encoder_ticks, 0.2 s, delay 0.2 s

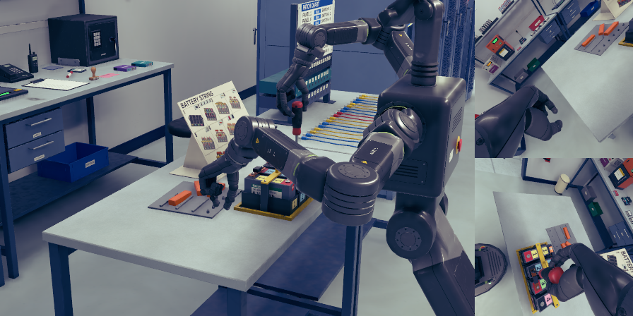R joints 129 47 -109 113 110 -72 25, 380 -154 308, -24 -18 -95, 75 59 -30, 28, tips 11 27 124, 24 68 125, 7 72 126, -10 40 63, -21 39 57. L joints 134 96 -127 128 76 -65 26, 366 371 201, 0 0 -100, -99 17 0, 6, tips 16 -32 124, 16 -62 126, 6 -43 74, -10 -40 66, -22 -39 59. Torso joints 374. Base. Camera -306 1658 792, 42 -85 -31, -90 -44 0
3515,2585,805,3339,3296,1231,2335,28,11,27,124,24,68,125,7,72,126,-10,40,63,-21,39,57,3575,3144,606,3505,2908,1313,2346,6,16,-32,124,16,-62,126,6,-43,74,-10,-40,66,-22,-39,59,374,0,0,2048

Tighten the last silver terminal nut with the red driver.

3602,2533,718,3373,3236,1185,2852,12,20,58,112,22,55,121,6,51,118,-10,40,60,-21,39,54,3574,3144,606,3505,2907,1313,2347,6,15,-32,124,16,-62,126,6,-43,74,-10,-40,66,-21,-39,59,374,0,0,2048
